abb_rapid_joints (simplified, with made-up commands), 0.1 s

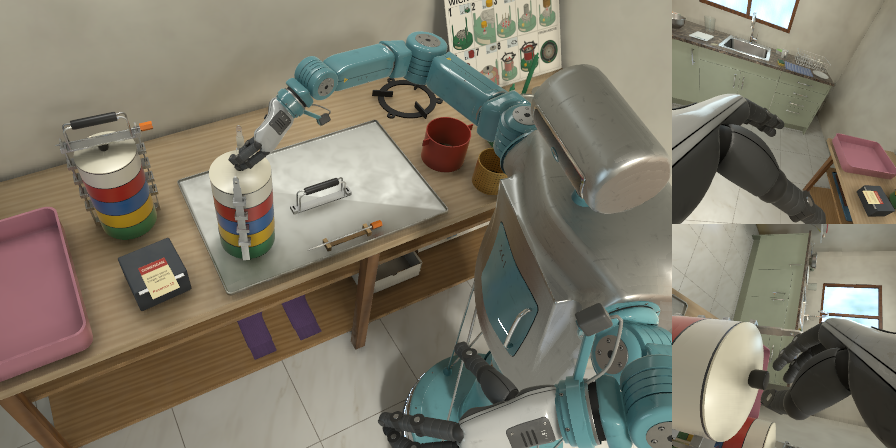R joints 95 69 -77 98 -91 38 125, 628 -338 281, 71 -18 -68, 34 94 10, 24, tips 17 29 124, 24 70 125, 4 65 123. L joints 31 112 23 112 113 -61 92, 436 317 545, 44 -72 -54, -82 -57 10, 96, tips 15 12 123, 21 -106 124, 4 -106 125. Torso joints 274. Base. Camera 596 560 1137, -12 -62 -77, -99 15 4
T_ROB_R: MoveAbsJ [95.0,69.3,-77.4,98.4,-90.8,37.5,124.7], v10, fine, tool0;
T_ROB_R: g_MoveTo 23.8;
T_ROB_R: Set_thumb [17.4,28.8,124.4];
T_ROB_R: Set_index [23.6,70.5,125.3];
T_ROB_R: Set_middle [4.2,64.8,122.6];
T_ROB_L: MoveAbsJ [30.7,111.6,22.7,112.5,113.1,-61.4,92.0], v10, fine, tool0;
T_ROB_L: g_MoveTo 96.0;
T_ROB_L: Set_thumb [15.1,11.9,123.1];
T_ROB_L: Set_index [21.2,-105.6,124.3];
T_ROB_L: Set_middle [4.1,-106.2,125.3];
Set_torso [273.6];
Set_base [0.0,0.0,0.0];

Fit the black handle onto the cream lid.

T_ROB_R: MoveAbsJ [96.7,69.0,-77.1,102.2,-95.1,39.5,131.2], v200, fine, tool0;
T_ROB_R: g_MoveTo 38.0;
T_ROB_R: Set_thumb [15.9,20.5,124.3];
T_ROB_R: Set_index [21.5,73.6,125.3];
T_ROB_R: Set_middle [4.2,72.9,124.4];
T_ROB_L: MoveAbsJ [30.6,111.6,22.7,112.5,113.1,-61.4,92.0], v10, fine, tool0;
Set_base [-0.1,0.0,0.0];
